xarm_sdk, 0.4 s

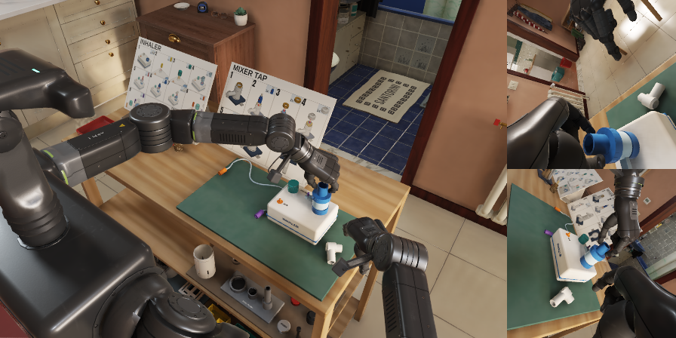R 473 -304 149, 22 7 -97, 61 77 20, 56, tips 15 -2 125, 15 95 126, 7 43 74, -10 40 66, -22 39 60. L 594 -147 166, 35 7 -94, -23 97 -1, 17, tips 14 -25 124, 15 -68 125, 7 -45 63, -10 -43 55, -22 -42 51. Base. Camera -96 -452 883, 59 46 -66, 61 -79 -1
right.set_servo_cartesian([472.8, -303.8, 149.2, 168.4, 7.3, 139.9])
right.set_gripper_position(494)
right.move_thumb(14.6, -1.7, 124.6)
right.move_index(15.2, 95.1, 125.5)
right.move_middle(6.6, 43.2, 73.8)
right.move_ring(-9.8, 40.0, 66.0)
right.move_little(-21.5, 38.7, 59.9)
left.set_servo_cartesian([594.0, -147.2, 165.7, -179.2, 20.7, -166.3])
left.set_gripper_position(147)
left.move_thumb(13.7, -24.8, 124.2)
left.move_index(14.8, -67.8, 125.4)
left.move_middle(6.7, -44.9, 62.8)
left.move_ring(-10.2, -42.9, 55.5)
left.move_little(-22.0, -42.0, 50.6)
base.move(0.0, 0.0, 0.0)

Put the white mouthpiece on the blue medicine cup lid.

right.set_servo_cartesian([511.6, -247.6, 94.1, 173.3, 0.8, 126.6])
right.set_gripper_position(493)
right.move_thumb(14.7, -1.6, 124.6)
right.move_index(15.0, 95.5, 125.5)
right.move_middle(6.7, 43.6, 73.2)
right.move_ring(-9.9, 40.0, 66.0)
right.move_little(-21.3, 38.6, 59.9)
left.set_servo_cartesian([594.0, -148.0, 165.9, -179.2, 20.7, -166.3])
left.set_gripper_position(304)
left.move_thumb(14.7, -12.8, 124.2)
left.move_index(14.8, -79.8, 125.4)
left.move_middle(5.8, -43.9, 72.5)
left.move_ring(-10.2, -40.5, 62.5)
left.move_little(-22.2, -40.1, 55.9)
base.move(0.0, 0.2, 0.0)
